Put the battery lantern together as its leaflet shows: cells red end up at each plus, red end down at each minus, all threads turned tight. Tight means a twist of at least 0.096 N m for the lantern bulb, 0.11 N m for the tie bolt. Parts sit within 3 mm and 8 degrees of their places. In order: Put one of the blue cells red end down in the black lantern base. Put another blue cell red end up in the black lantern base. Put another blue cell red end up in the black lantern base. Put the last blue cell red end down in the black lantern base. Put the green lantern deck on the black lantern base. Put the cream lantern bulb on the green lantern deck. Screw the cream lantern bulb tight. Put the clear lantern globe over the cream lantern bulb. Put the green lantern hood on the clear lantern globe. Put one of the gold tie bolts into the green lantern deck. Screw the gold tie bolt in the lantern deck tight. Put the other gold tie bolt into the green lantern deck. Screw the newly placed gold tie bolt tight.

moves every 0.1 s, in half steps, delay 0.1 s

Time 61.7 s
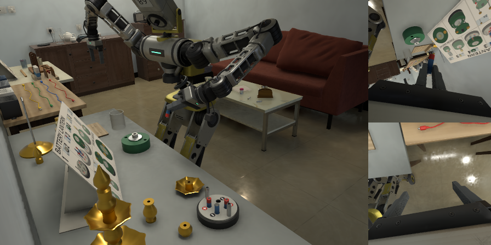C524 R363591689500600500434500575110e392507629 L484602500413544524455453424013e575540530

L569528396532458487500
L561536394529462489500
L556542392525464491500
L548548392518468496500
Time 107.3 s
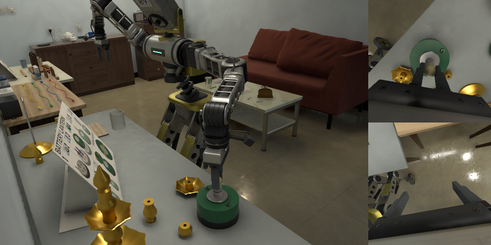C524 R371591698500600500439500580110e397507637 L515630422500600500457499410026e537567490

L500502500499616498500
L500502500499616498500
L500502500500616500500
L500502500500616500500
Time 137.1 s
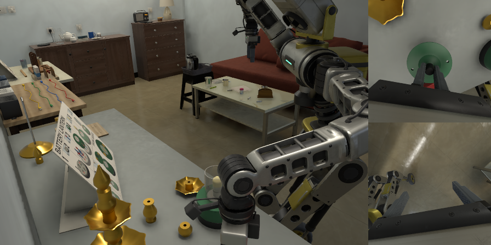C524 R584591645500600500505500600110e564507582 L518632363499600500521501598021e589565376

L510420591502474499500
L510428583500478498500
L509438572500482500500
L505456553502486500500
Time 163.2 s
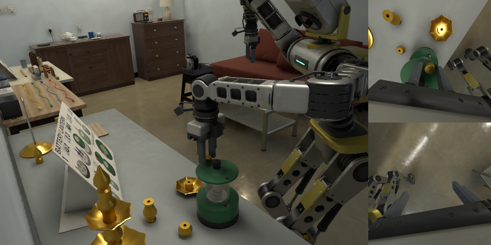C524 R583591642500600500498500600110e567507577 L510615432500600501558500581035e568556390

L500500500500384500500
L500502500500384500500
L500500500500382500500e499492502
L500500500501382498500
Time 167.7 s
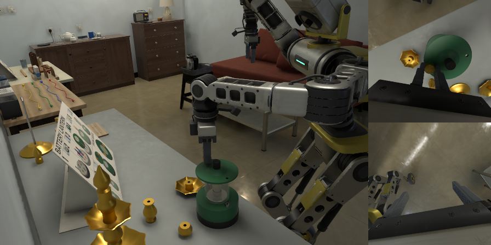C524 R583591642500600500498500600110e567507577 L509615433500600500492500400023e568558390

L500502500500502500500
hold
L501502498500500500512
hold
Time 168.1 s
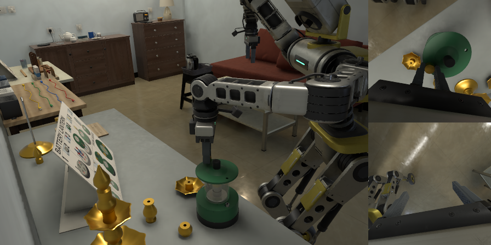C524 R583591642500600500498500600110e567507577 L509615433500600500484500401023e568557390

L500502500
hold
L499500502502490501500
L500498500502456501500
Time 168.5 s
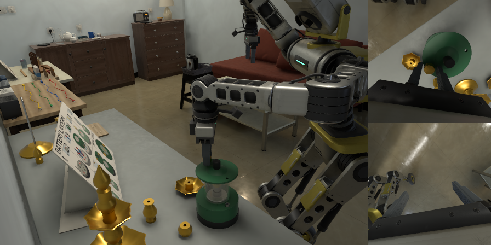C524 R583591642500600500498500600110e567507577 L509616433500600501488501401035e568558390

L500498500500420500500
L500500500500398500500
L500500500501388498500
L498500499501384498500e497492503
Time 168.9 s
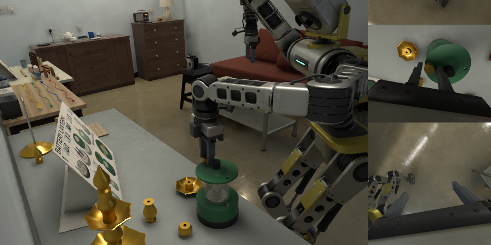C524 R583591642500600500498500600110e567507577 L509615433499600501547501412035e568558390

L497500501500382500500
L500498500500382500500
L500500500501384498500
L500500500501384498500
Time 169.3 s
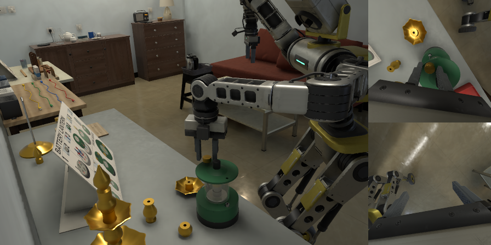C524 R583591642500600500498500600110e567507577 L509615433500600501598501482035e568557390

L500500500500382500500e503494499
L500500500500382500500
L500500500500384500500
L500500500500384500500
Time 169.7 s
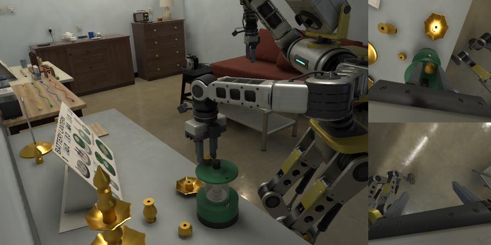C524 R583591642500600500498500600110e567507578 L509615433500600500576500565035e568556390

L500500500502382501500e499492502
L500500500503382499500
L500498500501384498500
L500500500501384498500
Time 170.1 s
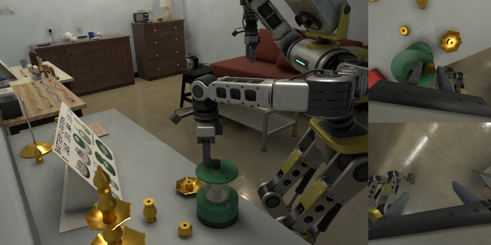C524 R583591642500600500498500600110e567507577 L509615433500600501496499600035e568555390

L500500500500384500500
L500500500500384500500e499490502
L500500500500382500500
L500500500501382498500
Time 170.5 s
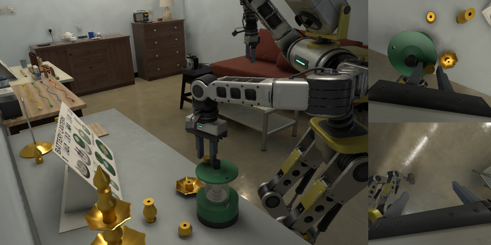C524 R583591642500600500498500600110e567507577 L509615433499600501420499560035e568554391

L500500500501386498500
L500500500501394498500
L500500500500410500500
L500500500500448500500
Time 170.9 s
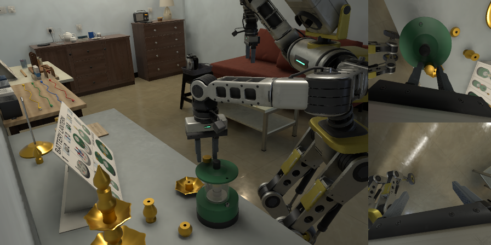C524 R583591642500600500498500600110e567507577 L509615433500600501402500480035e568554391

hold
hold
L500500500500500500465
hold
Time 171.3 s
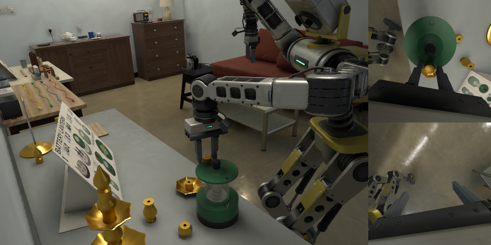C524 R583591642500600500498500600110e567507577 L509615433499600501406500466035e568554391

hold
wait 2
L500500500500526500500e499492502
L500502500500566500500
L500502500500594500500
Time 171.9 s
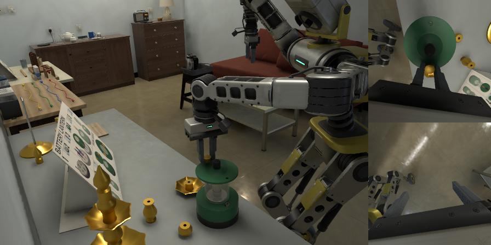C524 R583591642500600500498500600110e567507577 L509615433500600501404500474023e568553391

L498502499500608500500
L498502499500614500500
L498502499500616500500
L498502499500618500500e500500500
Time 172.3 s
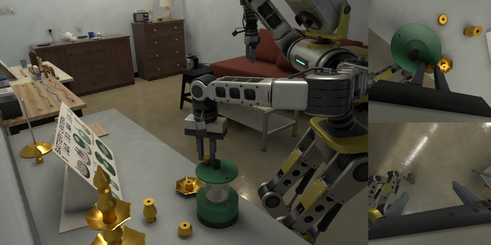C524 R583591642500600500498500600110e567507577 L509615433500600501413500550023e568555391

L498502499500618500500
L500502500500616500500
L500502500500616500500
L500502500500618500500
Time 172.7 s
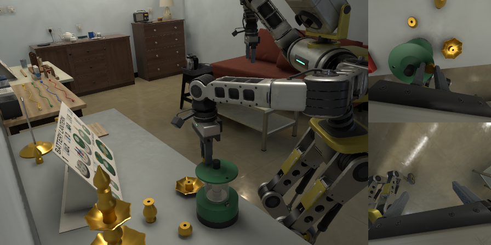C524 R583591642500600500498500600110e567507578 L509615433501600500485500599023e567555391

L499502502500618500500e497496503
L499502502500616500500
L499502502501616498500
L500502500501618498500
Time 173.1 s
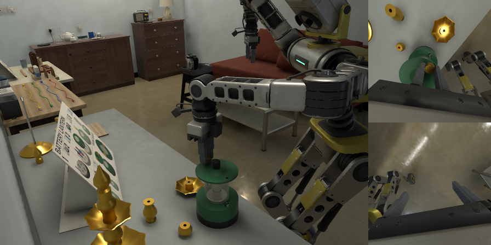C524 R583591642500600500498500600110e567507577 L509615433501600499568500574023e567556391

L502502501502618501500
L502502501502618501500
L502502501501618498500e500500500
L502502501501616498500
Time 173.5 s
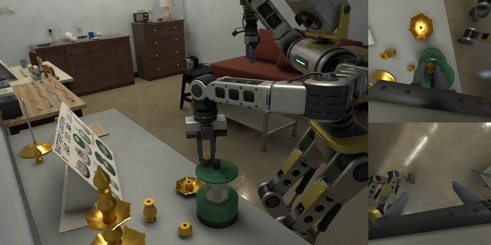C524 R583591642500600500498500600110e567507578 L509615433500600499600500492023e567557391

L502502501500616500500
L502502501500616500500
L502502501501618498500e500500500
L503502499501612498500
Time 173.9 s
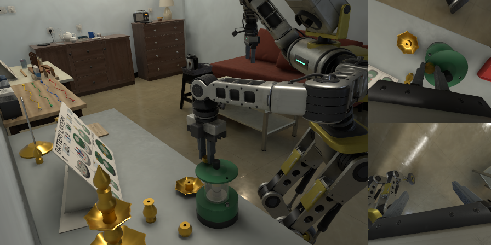C524 R583591642500600500498500600110e567507578 L509615433499600499557500418023e568558391

L503502499500602500500
L503502499500570500500
L503502499500530500500
hold
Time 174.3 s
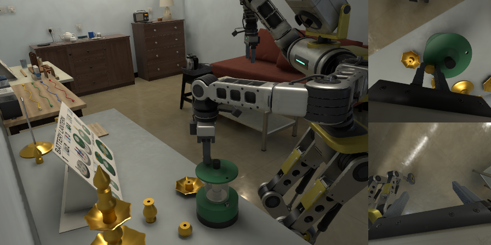C524 R583591642500600500498500600110e567507578 L509615433499600500488500401023e568558390

hold
L501502498499500497512
hold
L500502500500498500500
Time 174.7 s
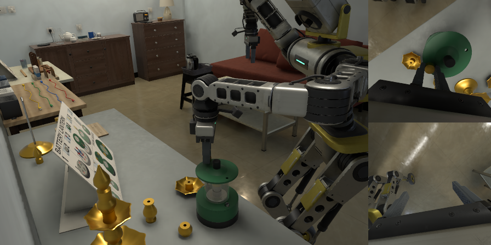C524 R583591642500600500498500600110e567507578 L509615433499600500484500401028e568558390

L500500500
L500500500500494500500
L500498500500470500500
L500498500500440500500
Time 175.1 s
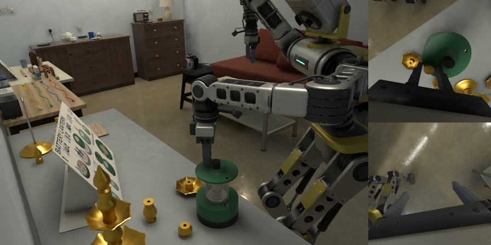C524 R583591642500600500498500600110e567507578 L509616433499600500486500401035e568558390

L500500500500414500500e497494503
L500500500500396500500
L498498499500390500500
L498500499500390500500
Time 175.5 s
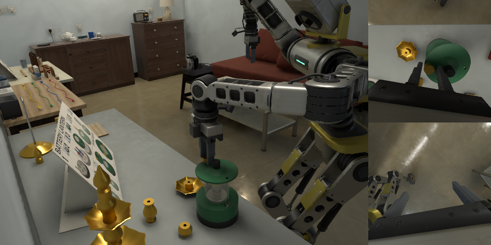C524 R583591642500600500498500600110e567507577 L509616433500600499546499411035e568558390

L500500500500388500500e499492502
L500500500500388500500
L499498502500390500500
L500500500500390500500
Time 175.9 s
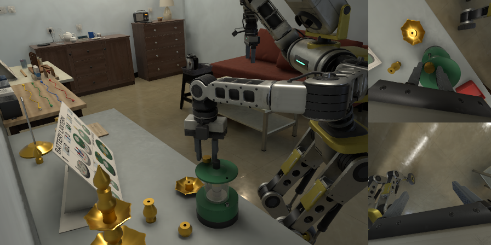C524 R583591642500600500498500600110e567507577 L509615433501600499599499487035e567557391

L500500500500388500500
L500500500500388500500e503492499
L500500500500390500500
L500500500497390501500
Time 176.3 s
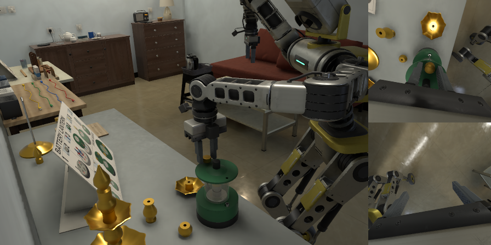C524 R583591642500600500498500600110e567507577 L509615433501600500582499558035e567556391

L500502500497388501500
L500500500500388500500
L500500500500390500500e499492502
L500500500500390500500
